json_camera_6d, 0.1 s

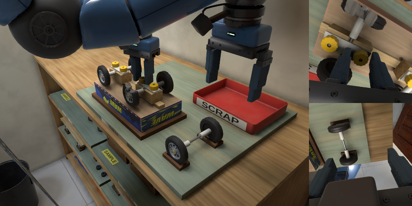R 158 -38 484, 3 85 52, 60 40 -69, 94. L -34 -75 709, 3 86 52, -81 -28 51, 35. Base. Camera 1248, -3 -86 -52
{"right": {"position": [0.158, -0.038, 0.484], "rotation": [0.798, -0.331, 0.503, 0.602, 0.401, -0.691], "gripper": 0.094}, "left": {"position": [-0.034, -0.075, 0.709], "rotation": [-0.583, 0.437, -0.685, -0.812, -0.280, 0.512], "gripper": 0.035}, "base": [0.000, 0.000, 0.000]}

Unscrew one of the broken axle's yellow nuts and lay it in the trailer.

{"right": {"position": [0.158, -0.038, 0.484], "rotation": [0.798, -0.331, 0.503, 0.602, 0.401, -0.691], "gripper": 0.094}, "left": {"position": [-0.034, -0.076, 0.708], "rotation": [-0.884, 0.265, -0.385, -0.467, -0.445, 0.765], "gripper": 0.035}, "base": [0.000, 0.000, 0.000]}
